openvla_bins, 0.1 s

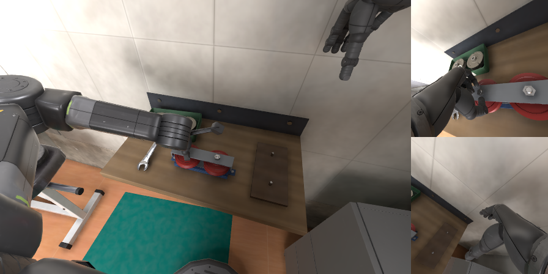R 252 -150 341, 2 68 73, 24 -71 66, 96, tips 15 -12 123, 21 106 124, 4 106 125, -13 107 122, -28 104 102. L -65 47 602, 3 68 73, 18 71 -68, 16, tips 18 -25 106, 17 -68 107, 7 -44 74, -10 -40 66, -22 -39 60. Base. Head 14 46. Camera 1416, -2 -68 -73

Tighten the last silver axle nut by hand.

128 128 128 128 128 128 255 128 128 128 128 128 128 128 128 128 128 128 128 128 128 128 128 129 128 127 99 96 42 128 128 128 128 128 128 128 128 128 128 128 128 128 128 128 128 128 128 128 128
